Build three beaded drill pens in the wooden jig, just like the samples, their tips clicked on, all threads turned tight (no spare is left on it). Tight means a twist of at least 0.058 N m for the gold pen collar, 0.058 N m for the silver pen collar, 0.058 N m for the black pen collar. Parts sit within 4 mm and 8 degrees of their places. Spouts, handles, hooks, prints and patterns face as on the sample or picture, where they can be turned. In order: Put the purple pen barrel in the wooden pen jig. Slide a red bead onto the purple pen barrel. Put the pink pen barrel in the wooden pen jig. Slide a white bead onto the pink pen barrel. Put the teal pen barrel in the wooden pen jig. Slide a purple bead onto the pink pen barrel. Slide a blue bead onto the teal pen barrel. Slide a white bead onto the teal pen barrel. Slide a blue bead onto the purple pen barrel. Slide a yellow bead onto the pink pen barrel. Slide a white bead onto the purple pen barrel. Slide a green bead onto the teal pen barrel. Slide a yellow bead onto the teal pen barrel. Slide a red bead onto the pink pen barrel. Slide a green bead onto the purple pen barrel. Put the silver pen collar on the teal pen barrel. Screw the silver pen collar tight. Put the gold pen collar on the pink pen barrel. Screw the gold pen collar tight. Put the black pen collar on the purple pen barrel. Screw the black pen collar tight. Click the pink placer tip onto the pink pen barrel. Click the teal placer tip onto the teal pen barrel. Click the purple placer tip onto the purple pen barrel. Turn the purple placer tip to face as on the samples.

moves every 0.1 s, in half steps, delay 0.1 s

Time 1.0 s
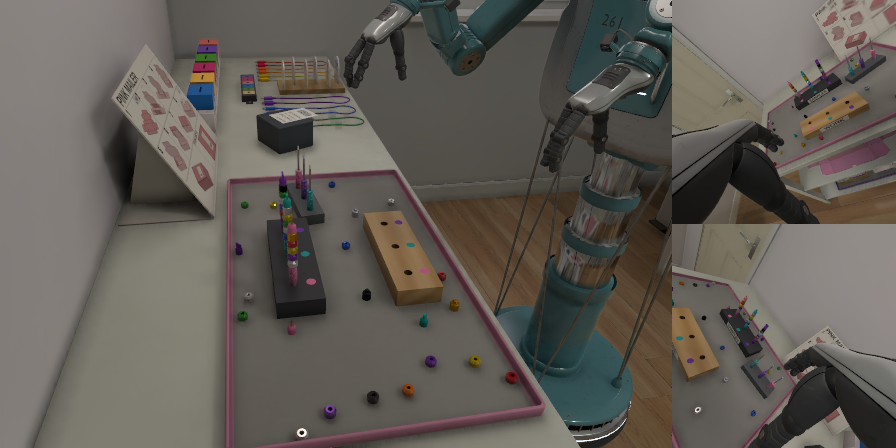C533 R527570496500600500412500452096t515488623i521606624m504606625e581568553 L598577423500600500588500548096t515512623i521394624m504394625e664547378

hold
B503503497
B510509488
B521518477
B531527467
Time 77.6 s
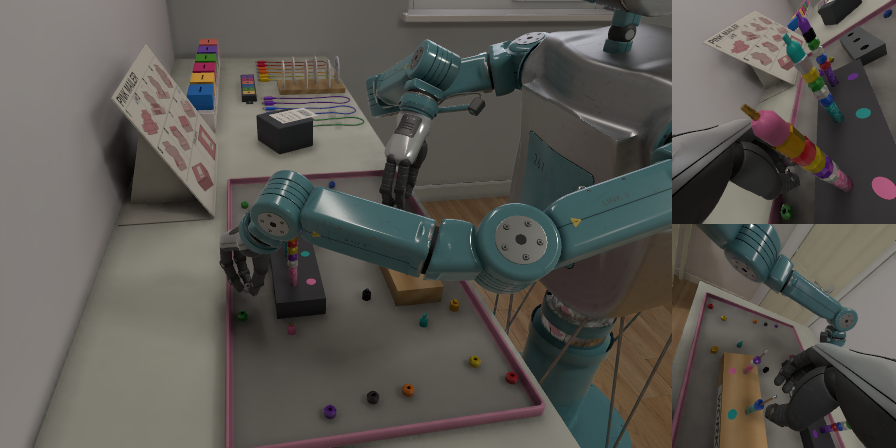C533 R534599431499600499443499418027t515526625i524568625m506568625e535585517 L471625402500600500576500435008t515465624i524441625m506442625e556584367

R482452544500516498500 L511404506
R473490562500518498500 L517396509
R466520577500520500500 L527396511
R465538587500520500500 L538402517
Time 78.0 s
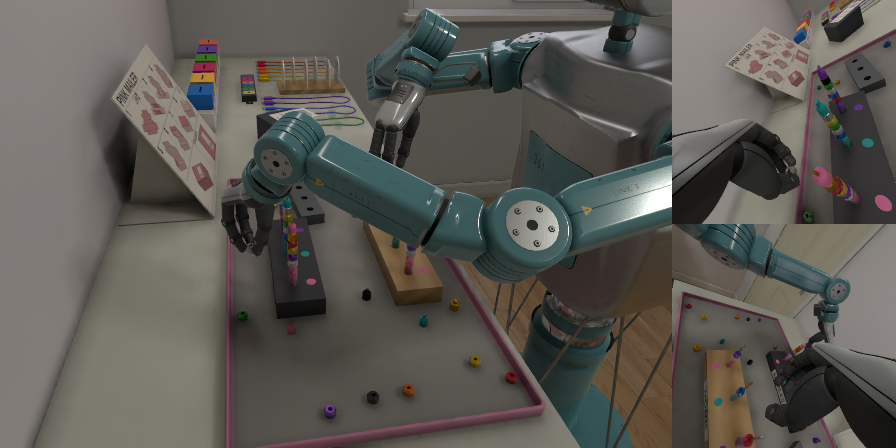C533 R528593444500600499431499427027t515526625i524568625m506568625e536580526 L474603403500600500576500435008t515465624i524441625m506442625e555575362

R464544591502522500500e544516595 L547410520e504468474
R464546591502522500500 L562422527t500490497i499503499m500506497
R464546591500522500500 L576436531t500489497i499504499m500507497
R462546591500522500500 L587458537t500489496
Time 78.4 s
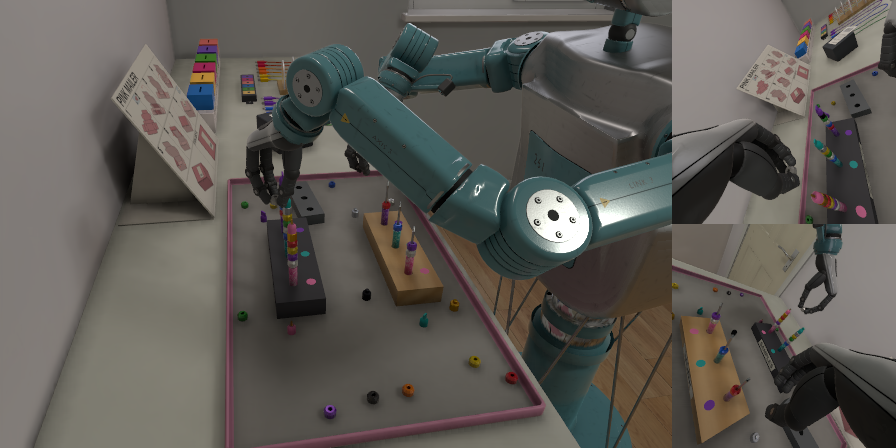C533 R522601461500600499422500437027t515526625i524568625m506568625e544583540 L485587408499600500576500435008t515464624i524441625m506442625e556571358

R462546593500524500500 L592478542
R462546591500524500500 L596496543
R462546591502522500500 L598506543
R464548591502522500500 L598516543
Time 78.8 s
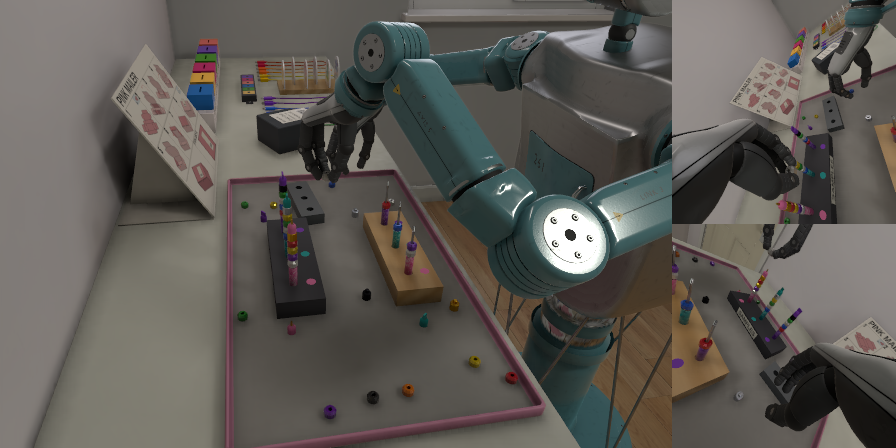C533 R513612482500600499412500453027t515526625i524568625m506568625e561583560 L507583417499600500576500435008t515464624i524441625m507442625e559575352

R465548587500522500500 L596522543
R469544576500520500500 L592530540
R475538561500514500500 L585538539e507524497
R483526540500508500500 L568546530
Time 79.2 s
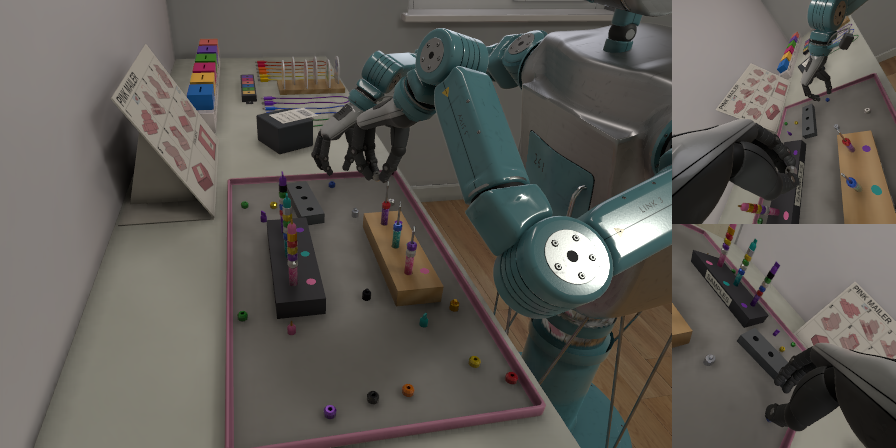C533 R507620497500600499407500464027t515526625i524568625m506568625e569581566 L524588425499600500576500435008t515464624i524441625m507442625e561579351

R490518523 L547548522
R496510510 L526540513
L511528506
L502514500
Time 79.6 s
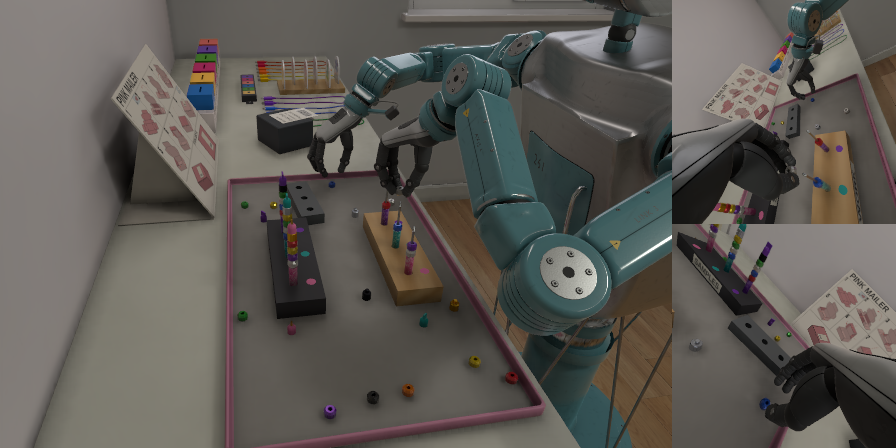C533 R505624501500600499406500467027t515526625i524568625m506568625e572580568 L533597429500600500576500435008t515464624i524441625m507442625e563585351

R500500500 L500506500
hold
Lm499508496
hold
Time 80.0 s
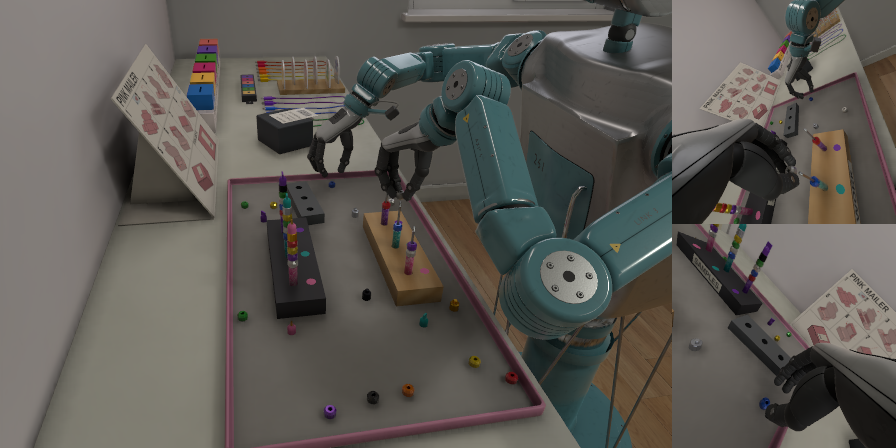C533 R505624501500600499406500466027t515526625i524568625m506568625e572580568 L533598429500600500576500435008t515464624i524441625m507442625e563585351

hold
L500502500
L504504503
L505508505
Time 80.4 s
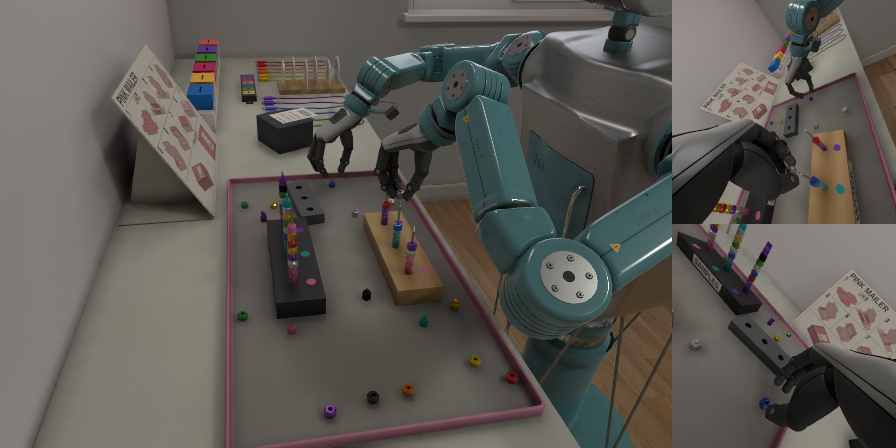C533 R505624501500600499406500467027t515526625i524568625m506568625e572580568 L533598429500600500576500435007t515464624i524441625m506442625e563586351

L505510505
L502510502
L500510500
L500512500
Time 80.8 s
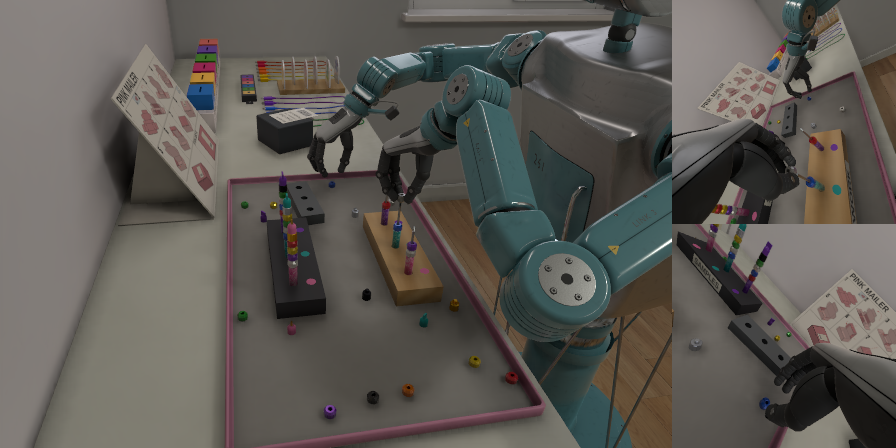C533 R505624501500600499406500466027t515526625i524568625m506568625e572580568 L534600430500600500576500435007t515464624i524441625m506442625e563587351

L500512500
L500512500
L500508500
hold
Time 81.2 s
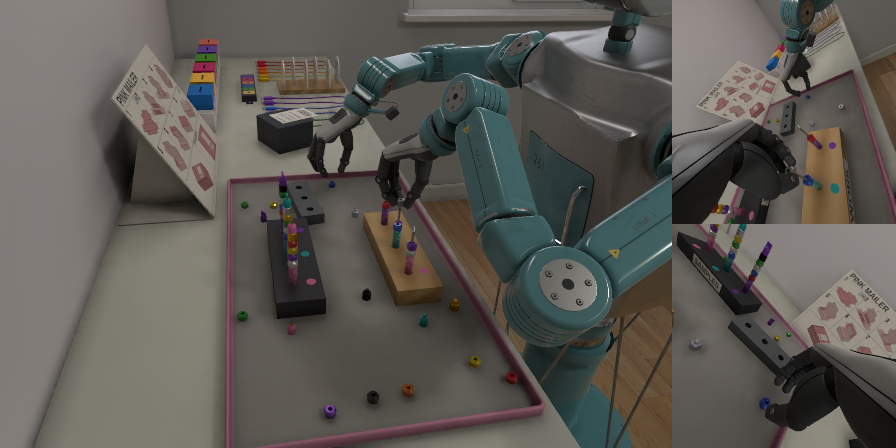C533 R505624501500600499406500466027t515526625i524568625m506568625e572580568 L534603430500600500576500435007t515464624i524441625m506442625e564588350

hold
R500512500 L500508500
R502524500 L500516500
R502534500 L500530500
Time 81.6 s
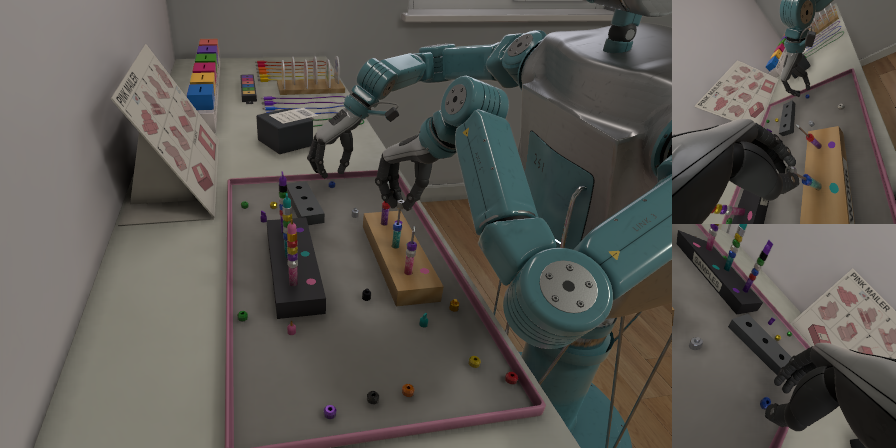C533 R505625501500600499406500467027t515526625i524568625m506568625e572580568 L534604430500600500576500435007t515464624i524441625m506442625e564589350

R500534500 L500536500
R500528500 L500532500
R500518500 L500524500
Lt499490497i499503499
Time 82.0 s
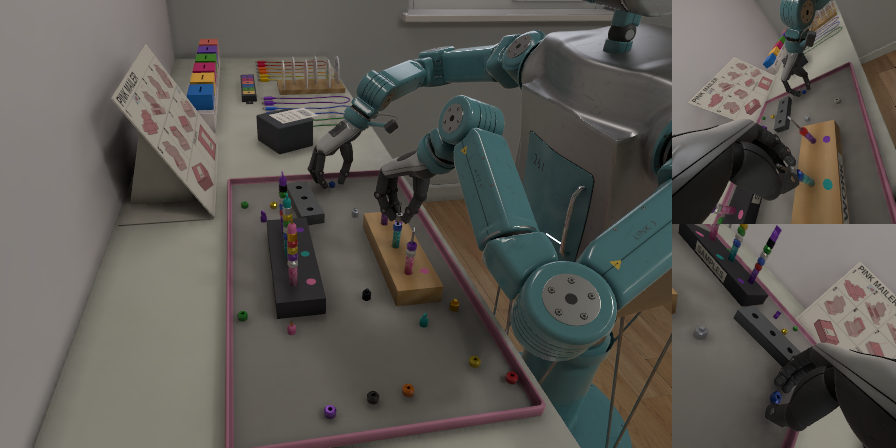C533 R505631501500600499406500466027t515526625i524568625m506568625e573582568 L534610430500600500576500435007t515464624i524441625m506442625e567592349

L500504500
hold
Rt500507500i500495500m500495500 Lt500495498i500502499m500504498
Lt501500500i501500500m500501500
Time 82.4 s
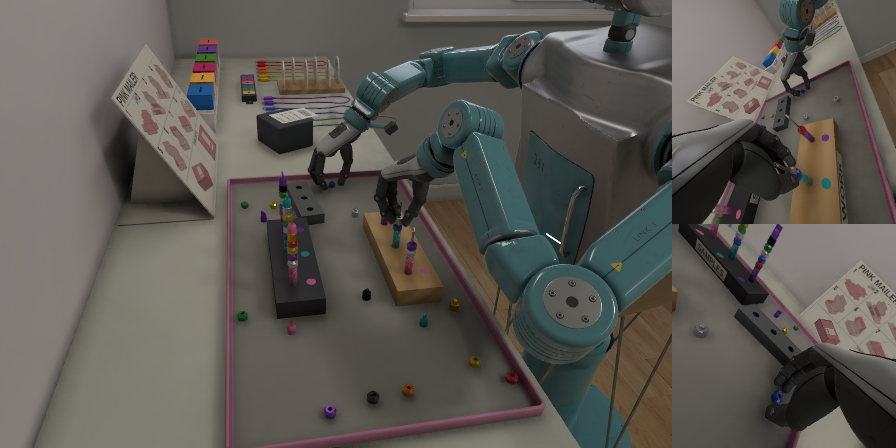C533 R505632501500600499406500466027t515526625i524568625m506568625e573582568 L534611430500600500576500435008t515465624i523441625m506442625e567593349

Rt500507500i500495500m500495500 Lt500501500i500499500m500499500
Rt500506500i500495500m500495500 Lt500501500i500498500m500498500
Rt500505500i500495500m500495500 Lt500501500i500497500m500498500
Rt500505500i499494500m500494500 Lt500502500i500497500m500497500
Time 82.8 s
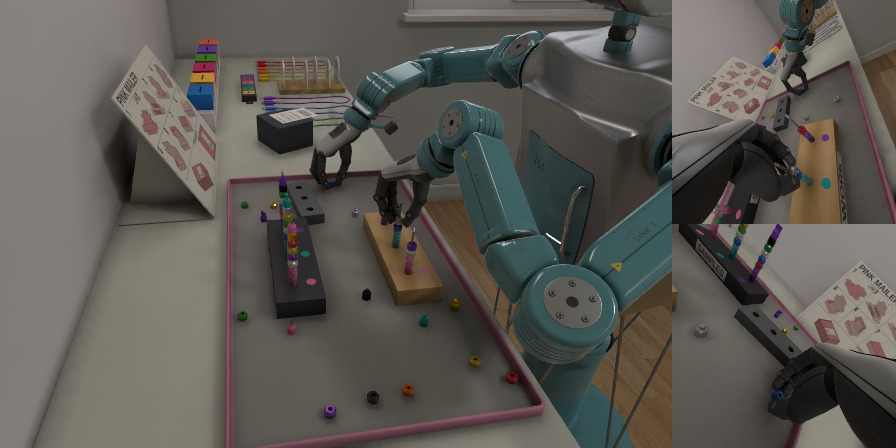C533 R505632501500600499406500466011t515534625i524560626m506561626e573582568 L534611430500600500576500435012t515467624i524439625m506440625e567593349

Rt500504499i499499500m500499499 Lt500507500i500493501m500492500
Rt501508497i499498499m500498498
Rt501513495i499496498m500496497
Ri499495498m500494498
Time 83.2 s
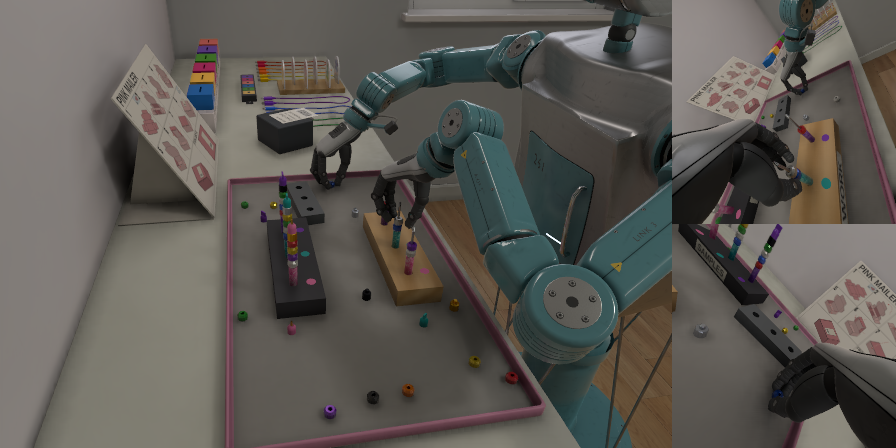C533 R505632501500600499406500466009t515536625i524560626m506560625e573582568 L534611430500600500576500435025t515473624i524433626m506433625e567593349

Ri499493497m500493497
Ri499493498
Ri499494498
hold
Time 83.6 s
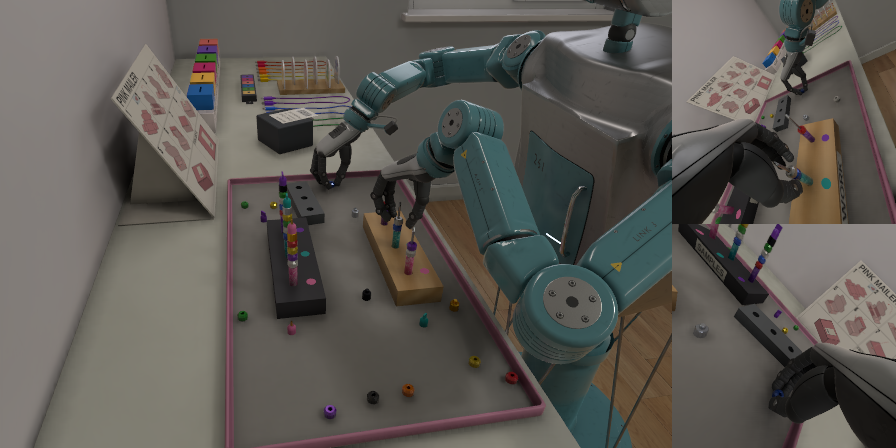C533 R505632501500600499406500466008t516536624i524559625m507560625e573582568 L534611430500600500576500435026t515474624i524433626m506432625e567593349

L500494500
L500484500
L500468500
L500446500
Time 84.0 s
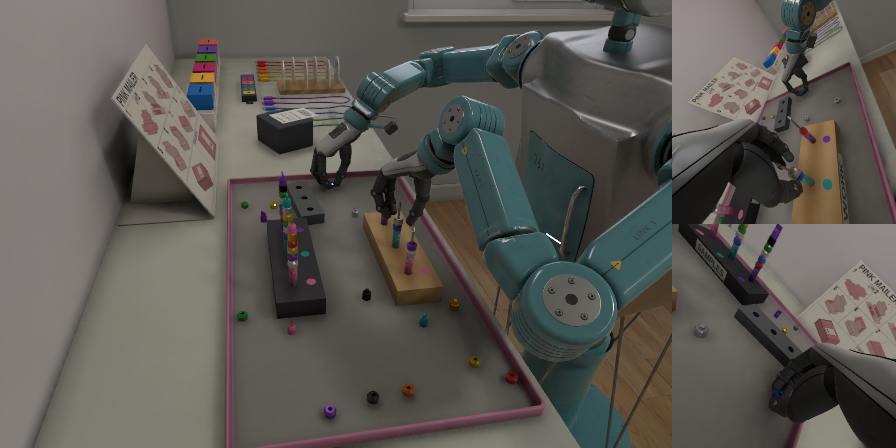C533 R505632501500600499406500466008t516536624i524559625m507560625e573582568 L534609430500600500576500435026t515474624i524433626m506432625e567593349

R500496500 L503428494500502500500
R501488496 L505416485
R506476487500496502500 L509428469500502500500
R513464474500490502500 L516454452500502500500
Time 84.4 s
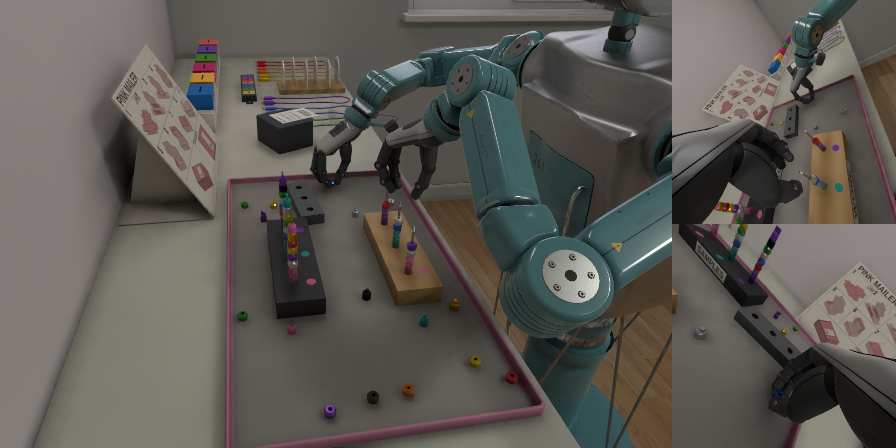C533 R505630501500600499406500466008t516536624i524559625m507560625e573582568 L534594428500600500575500434026t515474624i524433626m506432625e563585350

R520454457500484500500e479494490 L524486431500502500500
R526448442502476498500 L529514416500504500500
R532444431500470500500 L533532406
R535442425500468500500 L533538402
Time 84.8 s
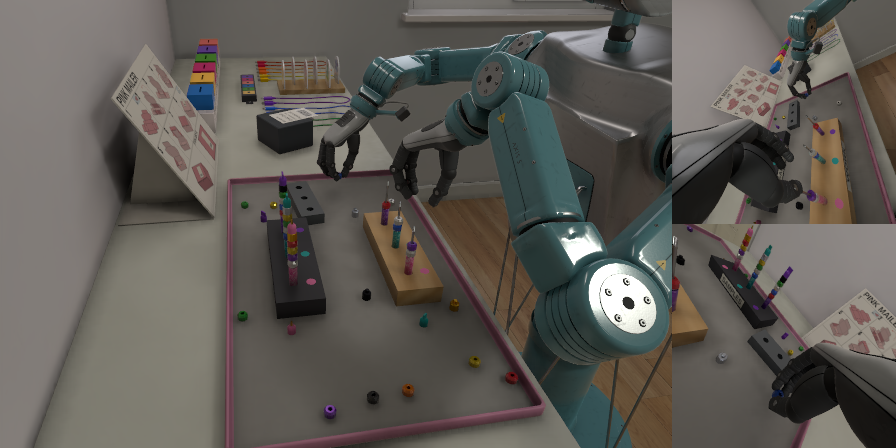C533 R511619489500600499413499451008t516536624i524559625m507560625e567582565 L541594410499600501574501433026t515474624i524433626m506432625e574585335

R538442423500468500500 L533538402498504498500
R536444423500468500500 L533540404
R536446423500468500500 L533544404500504500500
R536448421500468500500 L533548406
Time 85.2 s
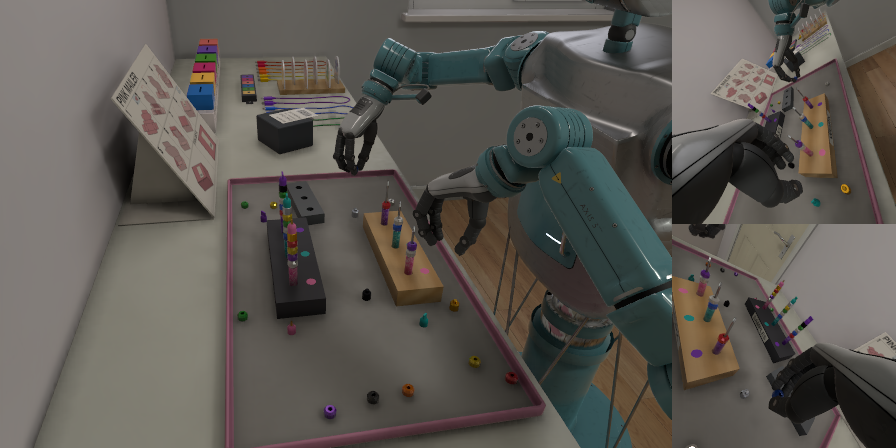C533 R517608475499600500425499434008t516536624i524559625m507560625e559583559 L547601393500600500572500431026t515474624i524433626m506432625e592587322

R538450421500468498500 L532554410500502500500
R538454421500470498500 L529560416498504498500
R533466427500472500500 L525564429
R529480438500476500500 L517566448500502500500
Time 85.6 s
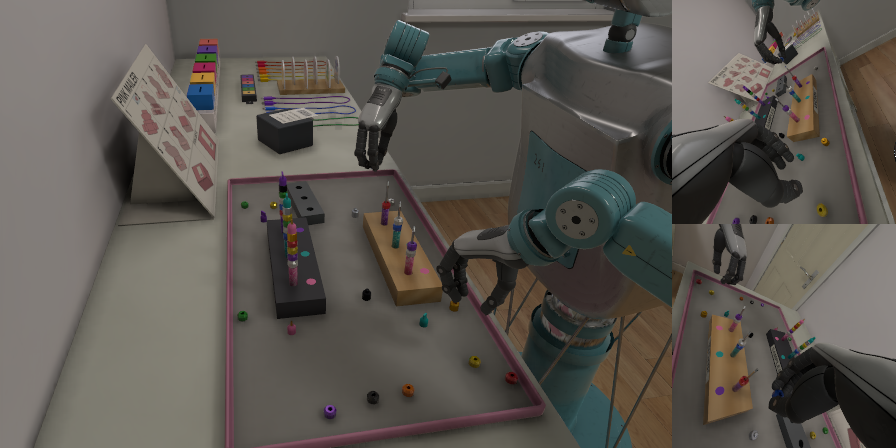C533 R525598459500600500441500419008t516536624i524559625m507560625e547583545 L553612374500600500571500429026t515474624i524433626m506432625e620578311

R522494455498484500500 L509556469
R510506475 L504538487
R504510490t499511497m499494498 L501520496
R501508496 L500510500
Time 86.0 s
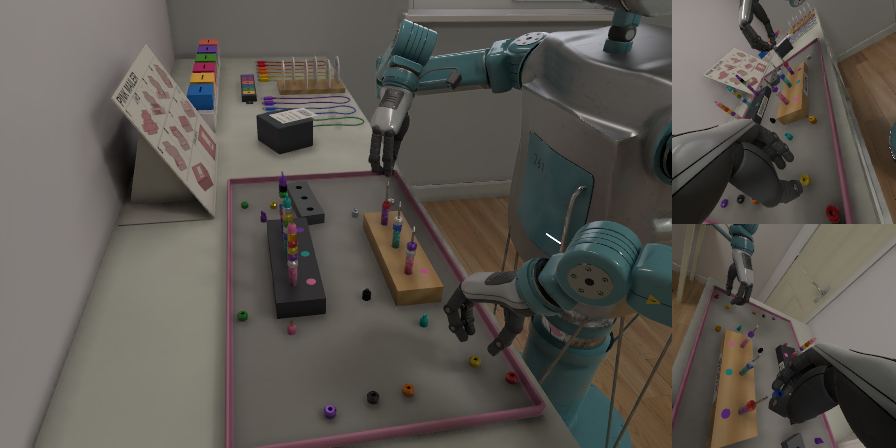C533 R529598451500600499449499414008t516536624i524559625m507560625e541583537 L555623369500600500570500429026t515474624i524433626m506432625e629569309

R500502498500500500500
Re500492502
R500500500
hold
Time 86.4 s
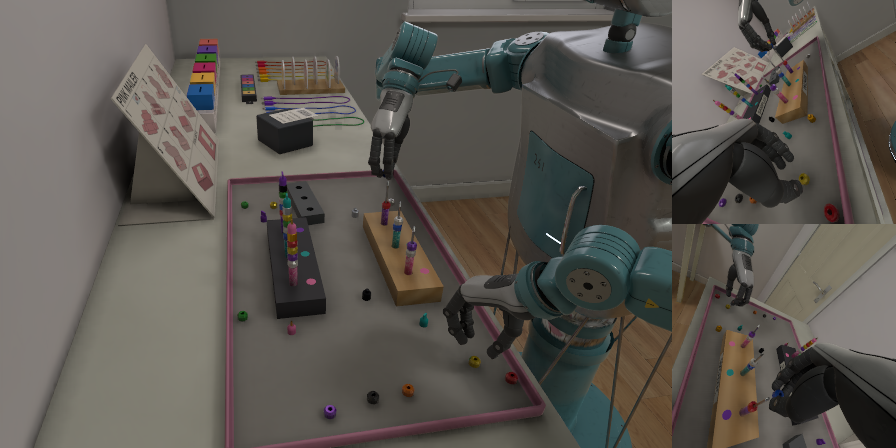C533 R529598450500600499449499414008t515536624i524558625m506560625e541582537 L555623369500600500570500429026t515474624i524433626m506432625e630570309

hold
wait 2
R504504501
R506506499
R507508497
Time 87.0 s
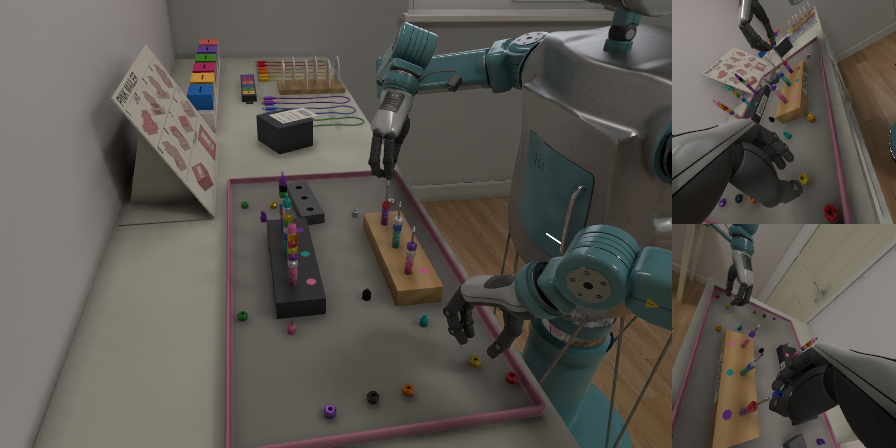C533 R530598450500600499449499414008t515536624i524558625m506560625e542583537 L555623369500600500570500429026t515474624i524433626m506432625e629570309

R505510497
R502510498
R500510500
R500512502
